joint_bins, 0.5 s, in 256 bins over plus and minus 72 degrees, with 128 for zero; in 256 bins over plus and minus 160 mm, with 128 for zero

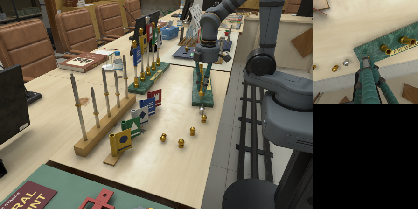R joints 26 -25 -2 137 -14 52 -46, 415 -73 82, 1 -1 -100, 53 -85 1, 20. Torso joints 631. Base. Camera 293 848 535, 30 -80 -52, -93 -36 0

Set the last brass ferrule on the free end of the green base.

128 128 131 129 130 124 128 21 128 128 128 128
